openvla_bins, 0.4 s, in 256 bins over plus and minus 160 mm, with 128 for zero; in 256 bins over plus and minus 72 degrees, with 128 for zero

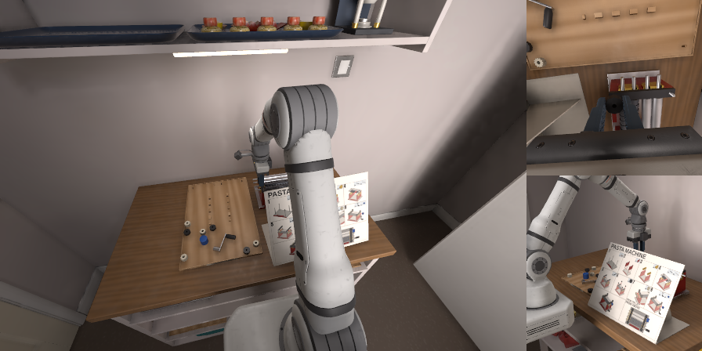R -12 23 831, 0 75 66, -21 -65 73, 25. Base. Camera 1608, 0 -74 -67

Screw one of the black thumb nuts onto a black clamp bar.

133 138 138 128 128 129 0 128 128 128
